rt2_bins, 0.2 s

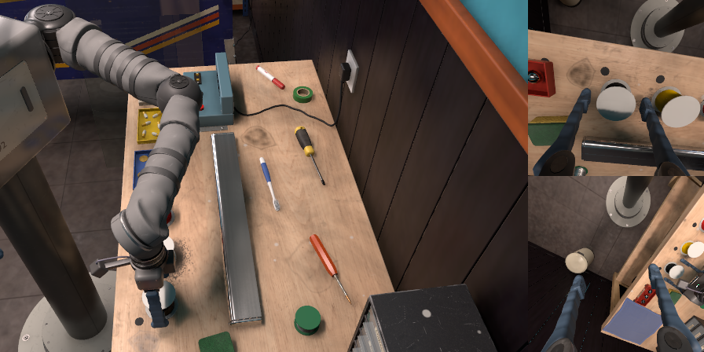R 283 -326 1160, 0 0 -100, 34 94 0, 124. L 506 -125 921, 0 1 -100, -50 86 1, 98. Camera 877 -506 1857, -24 62 -74, 92 39 3

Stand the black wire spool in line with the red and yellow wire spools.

0 128 128 128 128 128 128 0 128 129 158 128 128 128 0
